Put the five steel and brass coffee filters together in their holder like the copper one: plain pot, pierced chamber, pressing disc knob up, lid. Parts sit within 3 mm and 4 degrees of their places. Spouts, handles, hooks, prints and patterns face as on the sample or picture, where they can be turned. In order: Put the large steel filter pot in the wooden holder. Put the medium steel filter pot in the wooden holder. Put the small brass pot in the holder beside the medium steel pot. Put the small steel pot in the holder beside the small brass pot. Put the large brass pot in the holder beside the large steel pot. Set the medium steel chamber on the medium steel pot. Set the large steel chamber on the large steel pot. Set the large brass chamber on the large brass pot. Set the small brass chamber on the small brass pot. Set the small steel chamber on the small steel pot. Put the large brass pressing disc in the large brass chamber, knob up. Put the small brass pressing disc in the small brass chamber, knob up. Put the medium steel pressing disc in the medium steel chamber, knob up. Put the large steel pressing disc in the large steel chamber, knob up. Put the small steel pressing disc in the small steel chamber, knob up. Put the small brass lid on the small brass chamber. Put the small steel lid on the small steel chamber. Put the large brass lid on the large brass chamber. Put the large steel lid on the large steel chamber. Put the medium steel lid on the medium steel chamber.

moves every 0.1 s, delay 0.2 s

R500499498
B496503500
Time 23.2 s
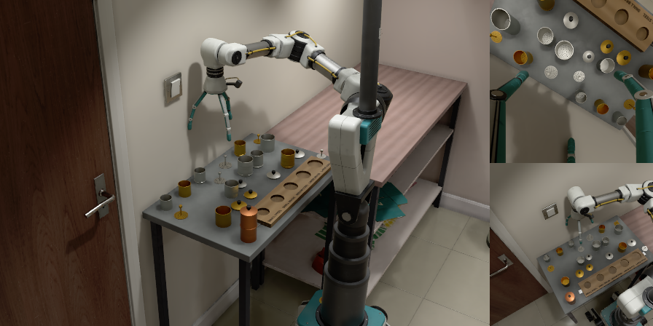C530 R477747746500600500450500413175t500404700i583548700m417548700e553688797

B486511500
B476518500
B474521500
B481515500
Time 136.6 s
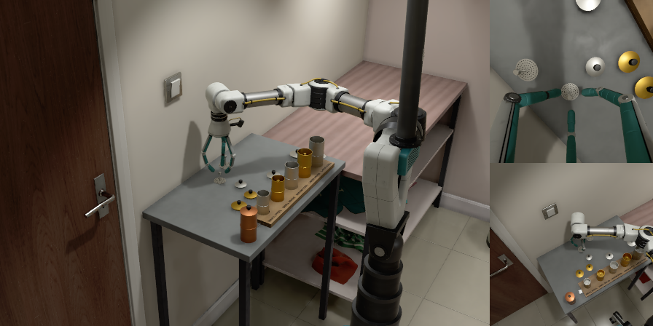C530 R480785738501600500482500402044t500472699i525515700m476514700e571717752

hold
hold
R501507498t500506500i495497500m505497500
R501515498t500511500i490494500m510494500
R501515498t500512500i489493500m511494500
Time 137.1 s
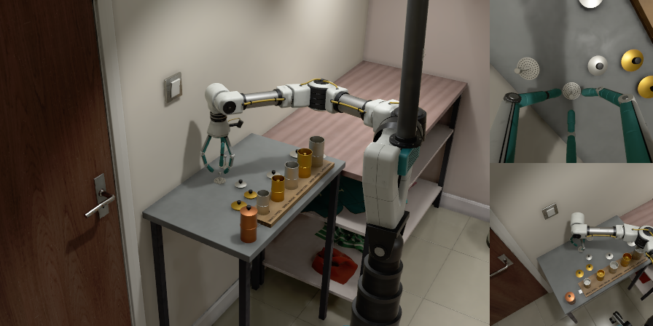C530 R480786739500600500482500402044t500472699i524515700m476514700e571717752

R500509499t500512500i489493500m511494500
Rt500503499i496498499m504498499
Rt500508497i490494496m510494496
Rt500503500i497498500m503498500
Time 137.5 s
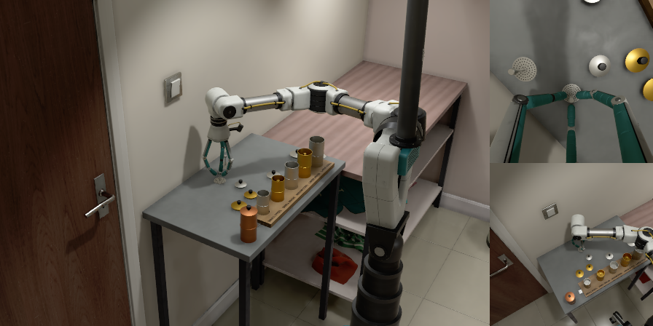C530 R480790739500600500482500402014t500487699i512507700m488507700e572720752

Rt500504500i495497499m505497499
Rt500508498i488493496m511494496
Rt500514494i482489491m518490491
Rm517490492
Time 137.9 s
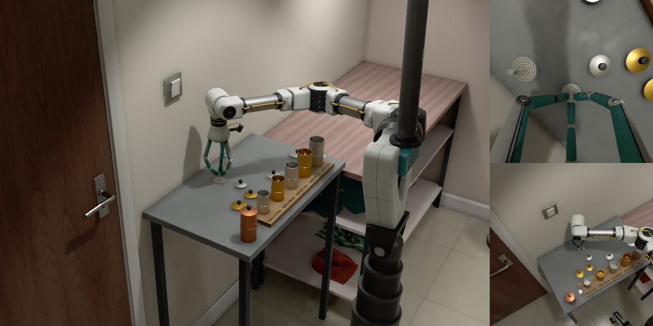C530 R480790739500600500482500402008t500489699i509505699m491505699e572720752

Ri483490492
R504493498
R510484496t500512496
R522474494
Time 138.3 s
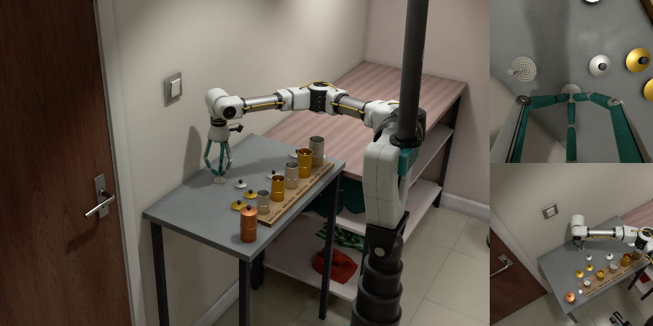C530 R480790738500600500482500402006t500490698i508505699m492505698e572720752

R537467491499500500500e528486521
R549465488e538485526
R556463487
R560464485499500500500
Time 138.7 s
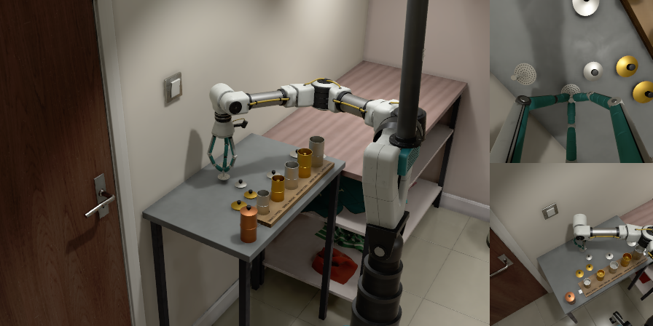C530 R488782737500600500482500402006t500490698i508505699m492505698e580716758

R561465485
R562466485498500499500
R562467484498500499500
R563468484e548486516
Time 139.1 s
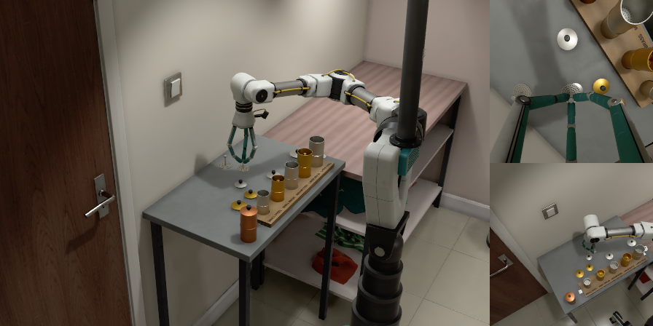C530 R507771733498600499482499402006t500490698i508505699m492505698e595712766

R563469484498500499500
R563471484
R564476484
R554489486
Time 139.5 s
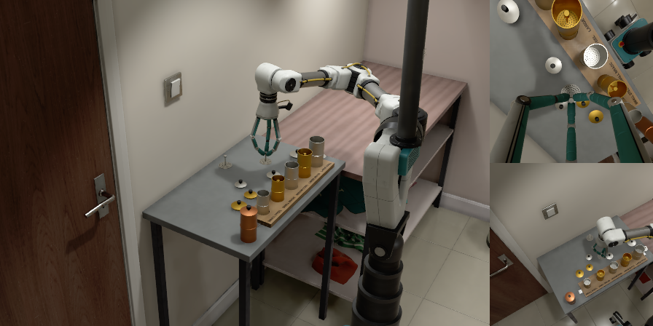C530 R528761728498600498482498402006t500490698i508505699m492505698e610707771

R539506490499500499500
R522515493
R509513496
hold
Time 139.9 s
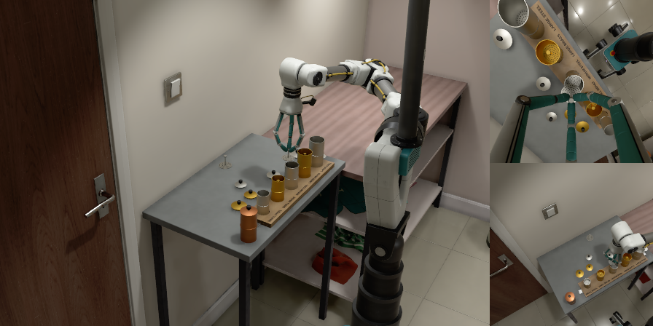C530 R545758724499600497482497402006t500490698i508505699m492505698e622707773

hold
hold
hold
R500501499
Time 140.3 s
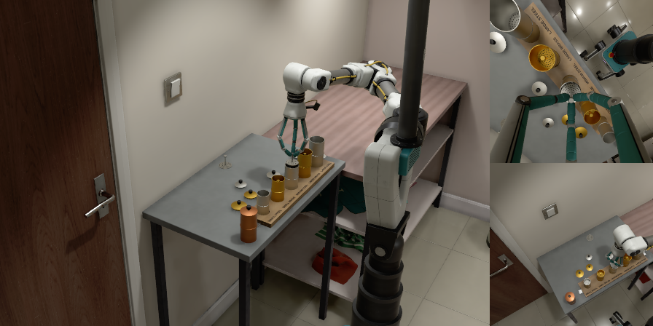C530 R546761724499600496482496402006t500490698i508505699m492505698e622708773

R500503498502500500500i484489492m516491493
R500505498
R501506498
R501506498
R501506499500500501500
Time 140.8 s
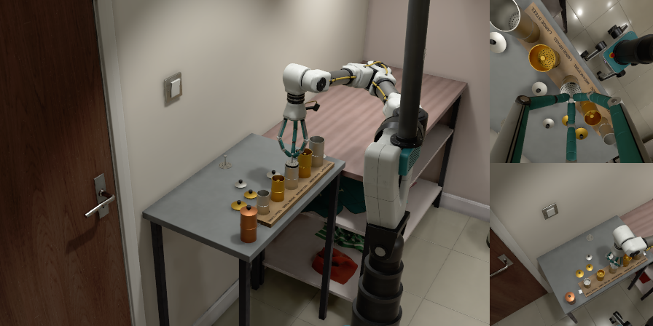C530 R546762724499600498482498402006t500490698i508505699m492505698e622708773

R501506499
R500506499
R500506499499500500500
R500506499
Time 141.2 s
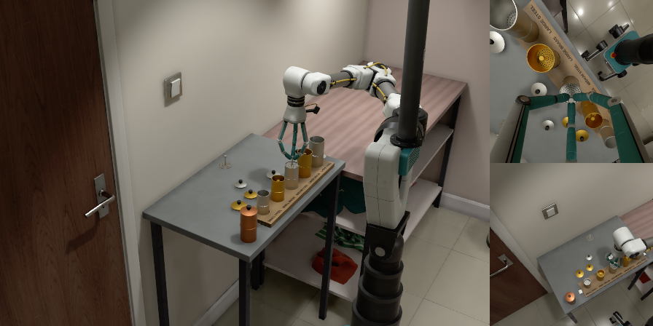C530 R546765724499600498482498402006t500490698i508505699m492505698e623710773

R500507499
R501507499
R501507499
R501506499499500500500
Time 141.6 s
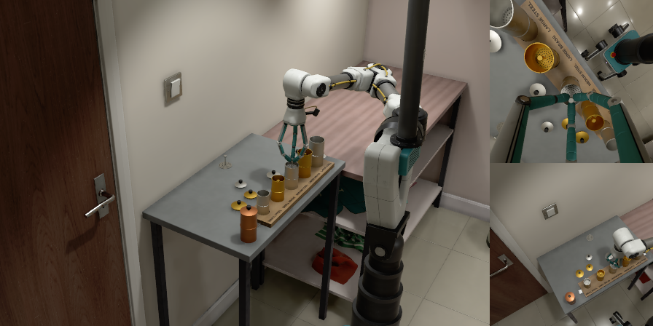C530 R546767724499600497482497402006t500490698i508505699m492505698e623711773

R500506499
R500506499
R500506499
R500506499499500500500
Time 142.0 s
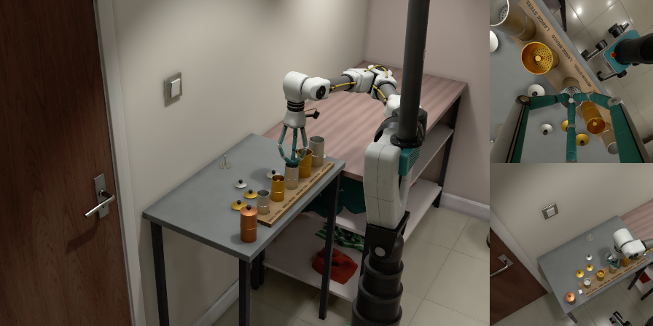C530 R546770724499600496482496402006t500490698i508505699m492505698e624712773

R500506499
R500506499
R501505499
Re505498500
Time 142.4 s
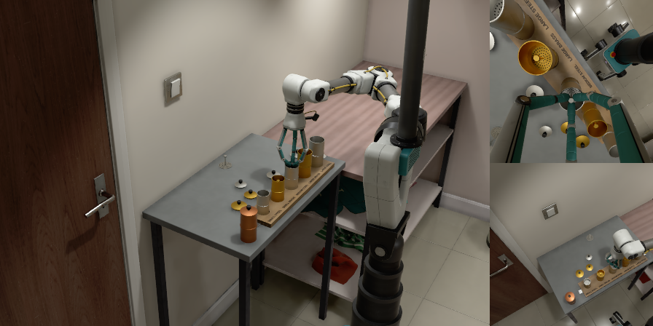C530 R546772724499600495482495402006t500490698i508505699m492505698e625713773

R501500498500500501500
hold
hold
hold
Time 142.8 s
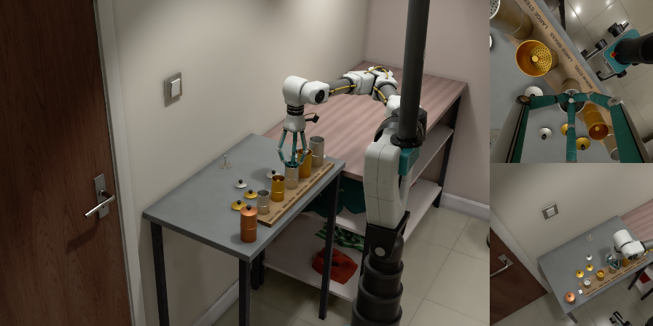C530 R546773724499600495482495402006t500490698i508505699m492505698e626713773

R500498499t500507497i490493495m510494496
Rt500501499i498499499m502499499
R500496499t500499500i501500500m499500500
R500494499t500499500i501501500m499501500
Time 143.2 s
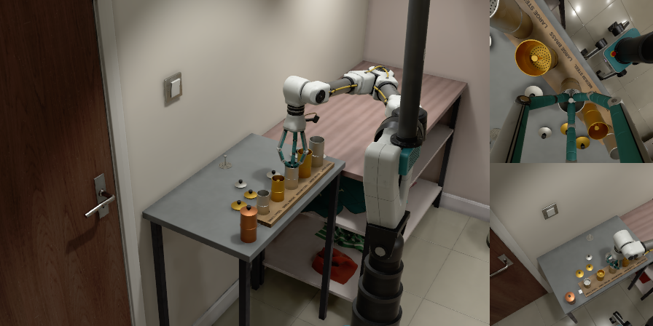C530 R546773724498600495482494402007t500489698i508505699m492505698e626713773

R499483499t500498500i501501500m499501500
R495474502t500498500i502501500m498501500
R481472512501499500500t500492500i507504500m493504500
R465478523502498501500t500487501i512507501m488507501
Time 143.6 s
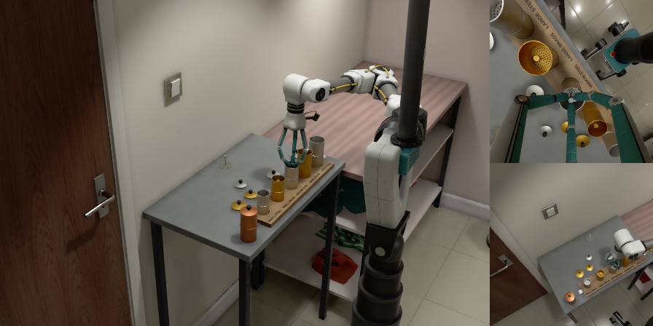C530 R545769724498600495482494402012t500487698i510506699m490506699e625711773

R451491532503497501500t500488501i512507501m488507501
R445502537503496502500t500493501
R443511539504496502500t500497500i504502500m496502500e468505495
R443515539504496503500
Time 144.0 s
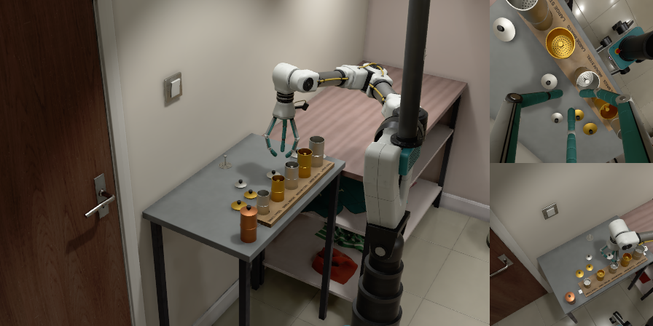C530 R532765734498600497485496401040t500473699i523513700m477513699e616710772

R443517539504497503500t500499500
R443518539504497503500
R443520539505497503500
R443521539505496503500
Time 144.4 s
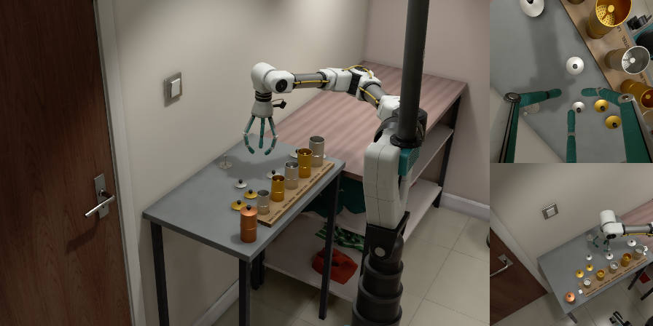C530 R513770747496600499489499401044t500472699i524514700m476514699e604712769

R444521538505496503500e461507484
R447521536504496503500e460506482
R456521530504497503500e467506484
R466519523
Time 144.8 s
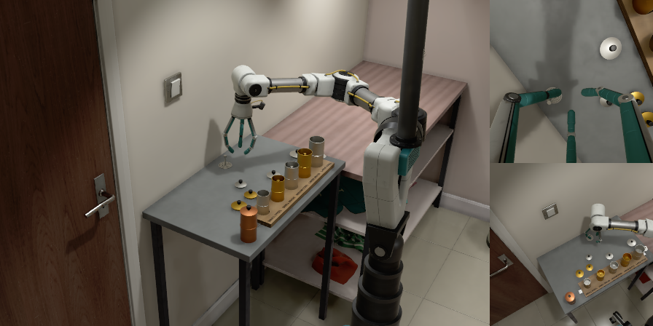C530 R494777760493600503494503400044t500472699i524514700m476514699e590715764

R480514514
hold
hold
R500498499501500501500
